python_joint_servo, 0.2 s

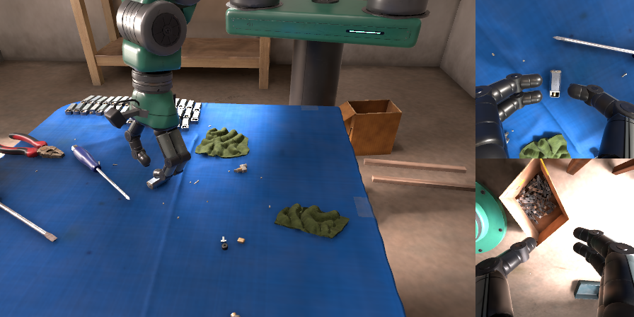R joints 38 18 -1 35 -8 -6 28, 367 -452 586, 8 -4 -100, 57 -82 8, 50, tips 0 -34 145, 12 33 147, -12 34 147. L joints -16 29 -8 1 -1 27 101, 806 -161 732, 15 -6 -99, -34 -94 1, 30, tips 0 25 129, 12 -23 131, -12 -23 130. Camera 1211 144 1088, -77 -29 -57, -33 94 -2
right.servo_j([0.662, 0.312, -0.025, 0.608, -0.148, -0.106, 0.485])
right.gripper.move(0.050)
right.move_thumb(0.000, -0.034, 0.145)
right.move_index(0.012, 0.033, 0.147)
right.move_middle(-0.012, 0.034, 0.147)
left.servo_j([-0.271, 0.514, -0.132, 0.010, -0.015, 0.465, 1.759])
left.gripper.move(0.030)
left.move_thumb(0.000, 0.025, 0.129)
left.move_index(0.012, -0.023, 0.131)
left.move_middle(-0.012, -0.023, 0.130)

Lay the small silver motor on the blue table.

right.move_middle(-0.012, 0.033, 0.147)
left.servo_j([-0.253, 0.471, -0.137, 0.054, 0.023, 0.450, 1.745])
left.gripper.move(0.031)
left.move_thumb(0.000, 0.024, 0.130)
